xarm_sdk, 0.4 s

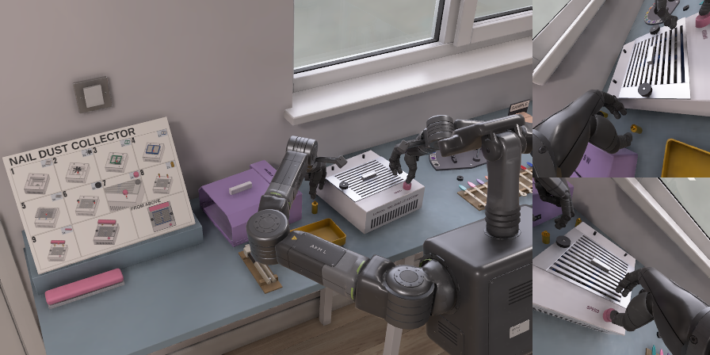R 573 -139 115, 0 0 -100, 100 1 0, 35, tips 15 21 124, 24 71 125, 6 71 125, -10 41 66, -21 39 60. L 659 100 83, 0 0 -100, -71 70 0, 35, tips 15 -22 124, 24 -71 125, 6 -72 125, -10 -41 66, -21 -39 60. Base. Camera -550 809 1099, 75 -34 -57, -43 -90 -2
right.set_servo_cartesian([572.5, -138.6, 115.5, 179.7, 0.1, 90.5])
right.set_gripper_position(309)
right.move_thumb(14.8, 21.3, 124.1)
right.move_index(24.1, 70.9, 125.1)
right.move_middle(6.0, 71.3, 125.2)
right.move_ring(-9.7, 40.6, 66.1)
right.move_little(-21.5, 39.1, 59.5)
left.set_servo_cartesian([659.2, 99.6, 82.8, -179.9, 0.1, -134.5])
left.set_gripper_position(309)
left.move_thumb(15.0, -21.6, 124.1)
left.move_index(23.8, -71.3, 125.3)
left.move_middle(6.3, -71.9, 125.4)
left.move_ring(-10.1, -40.6, 66.2)
left.move_little(-20.9, -39.3, 59.6)
base.move(0.0, 0.0, 0.0)

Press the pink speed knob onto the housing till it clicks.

right.set_servo_cartesian([572.1, -138.3, 96.8, 179.9, 0.3, 90.4])
right.set_gripper_position(299)
right.move_thumb(15.5, 22.9, 124.9)
right.move_index(23.3, 71.4, 125.3)
right.move_middle(5.4, 72.1, 125.3)
right.move_ring(-9.8, 40.6, 65.8)
right.move_little(-21.4, 38.6, 60.0)
left.set_servo_cartesian([659.3, 99.7, 82.8, -180.0, 0.1, -134.5])
left.move_thumb(15.2, -21.6, 124.0)
left.move_index(23.9, -71.2, 125.3)
left.move_middle(6.3, -71.7, 125.9)
left.move_ring(-10.1, -40.8, 66.2)
left.move_little(-21.1, -39.7, 58.9)
base.move(-0.1, 0.0, 0.0)
